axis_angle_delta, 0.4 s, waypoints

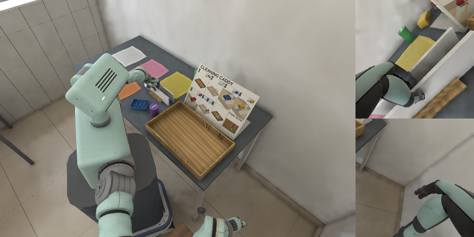R 365 -425 1003, 0 0 -100, 100 0 0, 81, tips 13 -10 103, 18 89 104, 3 90 105. L 329 524 870, 0 0 -100, -91 -42 0, 2, tips 13 -32 104, 18 -46 105, 3 -47 105. Base. Camera 133 -517 1858, 20 59 -78, 95 -32 0

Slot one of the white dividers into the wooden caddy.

right position: 0.0 0.0 0.0
left position: 0.2 -0.6 9.8; rotation: -0.01 0.03 -1.00 1.7; gripper: 0.0; thumb: 0.4 -2.8 -1.4; index: -0.3 1.9 -0.9; middle: 0.1 0.9 -0.5
base: 0.0 0.0 0.0
